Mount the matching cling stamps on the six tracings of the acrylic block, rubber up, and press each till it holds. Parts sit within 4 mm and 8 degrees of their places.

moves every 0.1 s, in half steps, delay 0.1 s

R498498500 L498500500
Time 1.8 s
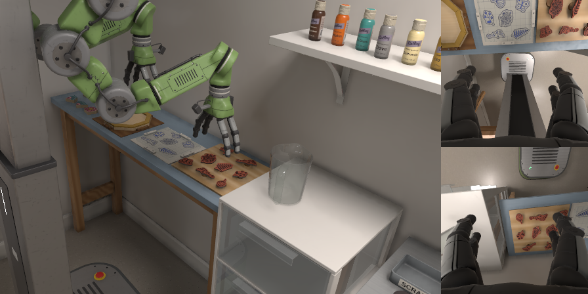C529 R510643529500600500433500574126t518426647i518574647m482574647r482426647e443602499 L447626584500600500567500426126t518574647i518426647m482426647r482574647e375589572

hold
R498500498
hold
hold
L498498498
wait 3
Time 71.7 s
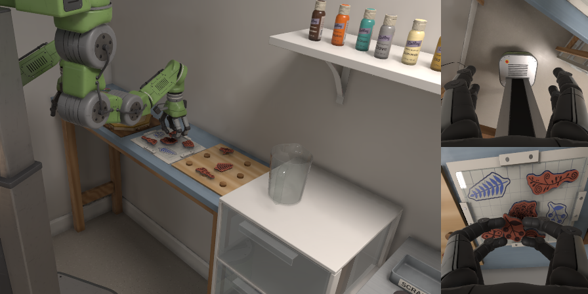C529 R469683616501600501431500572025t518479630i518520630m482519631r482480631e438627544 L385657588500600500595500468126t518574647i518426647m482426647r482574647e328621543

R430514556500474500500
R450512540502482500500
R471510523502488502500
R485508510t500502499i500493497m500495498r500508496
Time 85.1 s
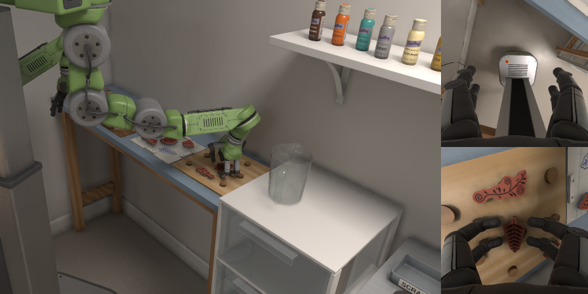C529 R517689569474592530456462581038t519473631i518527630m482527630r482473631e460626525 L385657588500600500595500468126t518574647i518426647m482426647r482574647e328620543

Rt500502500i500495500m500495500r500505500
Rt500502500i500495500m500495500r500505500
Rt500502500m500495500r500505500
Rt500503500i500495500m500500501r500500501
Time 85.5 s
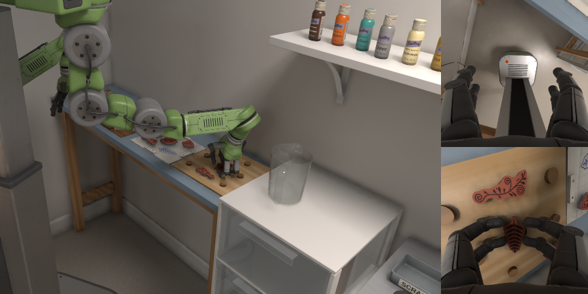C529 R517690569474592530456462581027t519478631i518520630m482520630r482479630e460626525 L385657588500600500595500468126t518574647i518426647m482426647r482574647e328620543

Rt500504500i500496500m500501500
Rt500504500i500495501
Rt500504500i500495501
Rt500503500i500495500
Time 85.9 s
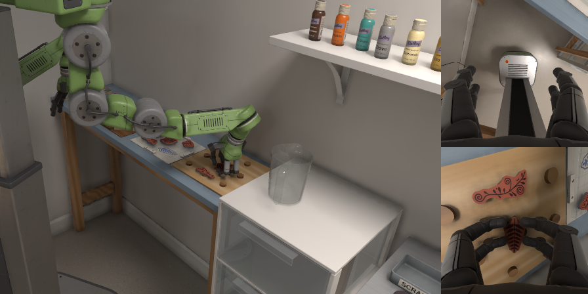C529 R517690569474592530456461581017t519482631i518515630m482521631r482479631e460626525 L385657588500600500595500468126t518574647i518426647m482426647r482574647e328620543

Rt500503500i500500499
R498502498t500503500m500499500
Rt500500498i500495497m500496498r500504498
Rt500502498i500491497m500492497r500508497
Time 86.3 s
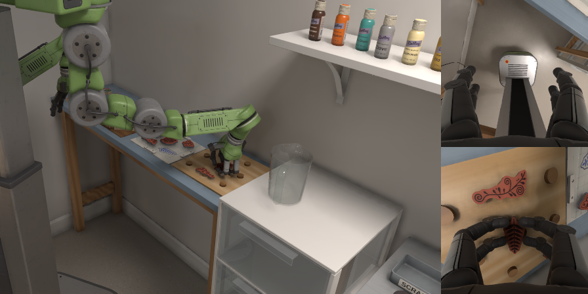C529 R517690569474592530456461581013t519486631i518514631m482521631r482479631e460626525 L385657588500600500595500468126t518574647i518426647m482426647r482574647e328620543

Rt500504497i500488495m500489495r500511495
R498498498
R498492498i500489494
R498484498t500503498i500491495m500492496r500510496
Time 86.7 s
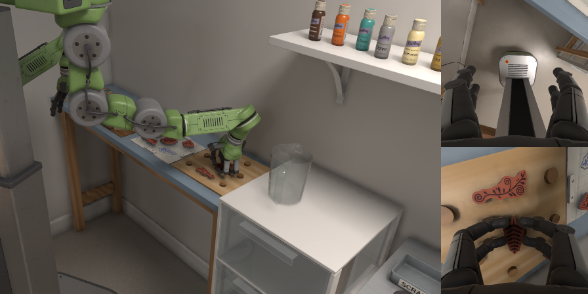C529 R516689569474592530456461581012t519485630i518513631m482520631r482478631e460626525 L385657588500600500595500468126t518574647i518426647m482426647r482574647e328620543

R498474498t500502498i500492496m500494497r500508496
R498474498r500509496
R498478498i500493496m500494497r500511495
R498486500t500501500i500492496m500493497r500512495
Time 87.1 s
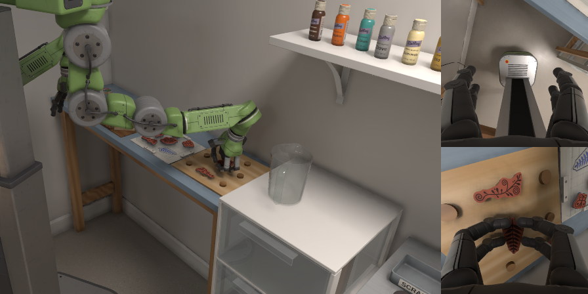C529 R517685569474592530456461581008t519487628i518511630m482518630r482477632e460624525 L385657588500600500595500468126t518574647i518426647m482426647r482574647e328620543

Rt500502499i500491495m500492496r500513494
Rm500492497
hold
Rm500493497
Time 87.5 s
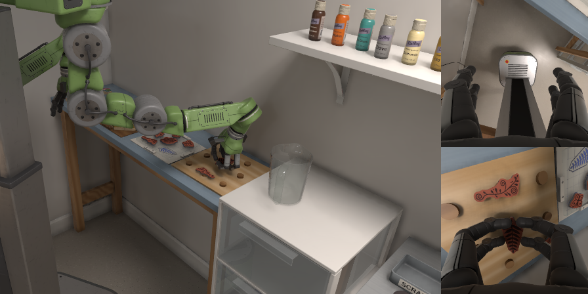C529 R517684570474592530456461581006t519489628i518510630m482517629r482476632e460623525 L385657588500600500595500468126t518574647i518426647m482426647r482574647e328620543

hold
hold
hold
R494496499500502500500
R479488507494512501500
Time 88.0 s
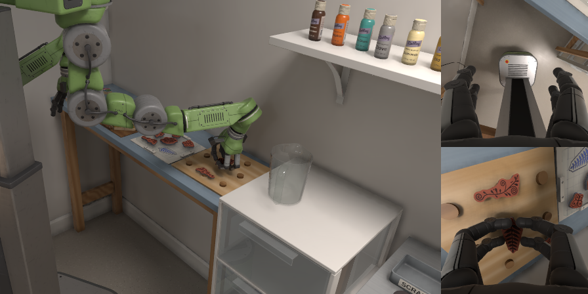C529 R517684570474592530457461581005t519489627i518510629m482517629r482475632e460623525 L385657588500600500595500468126t518574647i518426647m482426647r482574647e328620543

R459480521486522502500
R431480537478536501500
R408484549472546500500
R399490554469552499500
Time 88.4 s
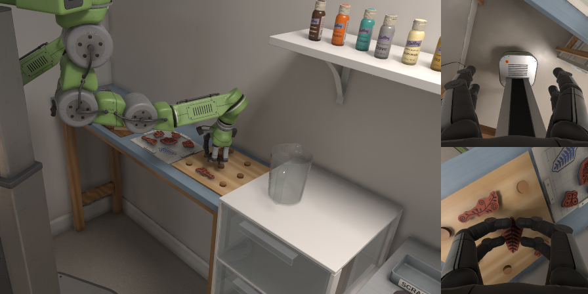C529 R506681575479595523475472593005t519489627i518510629m482517629r482475632e452622526 L385657588500600500595500468126t518574647i518426647m482426647r482574647e328620543

R397496555471554496500
R397504555473554494500
R397508555475556494500
R401514554477554494500
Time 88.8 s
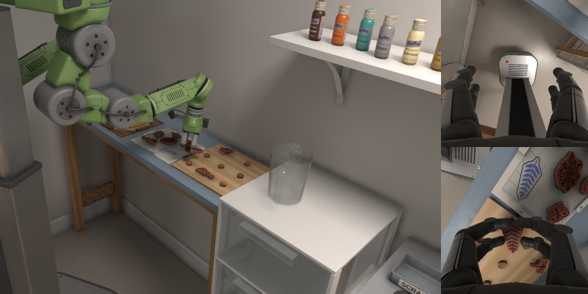C529 R487681585488599510508491599005t519489627i518510629m482517629r482475632e438620526 L385657588500600500595500468126t518574647i518426647m482426647r482574647e328620543

R408518549478550491500
R425518540484542490500
R446518529491530493500
R468514517495518497500
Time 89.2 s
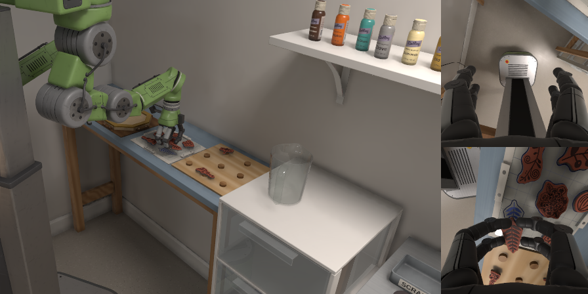C529 R467685596497600496545504589005t519489627i518510629m482517629r482475632e433618529 L385657588500600500595500468126t518574647i518426647m482426647r482574647e328620543

R485510506498508498500
hold
hold
hold
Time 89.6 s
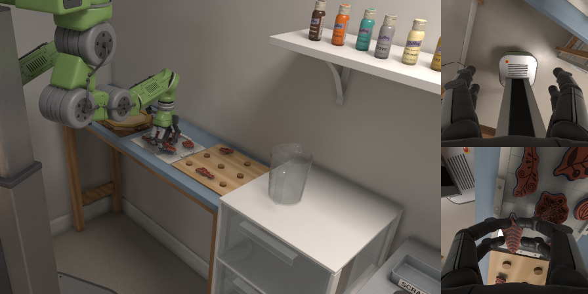C529 R464687597499600495550505587005t519489627i518510629m482517629r482475632e432618531 L385657588500600500595500468126t518574647i518426647m482426647r482574647e328620543

hold
hold
R498500498
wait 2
R500498498500502500500
hold
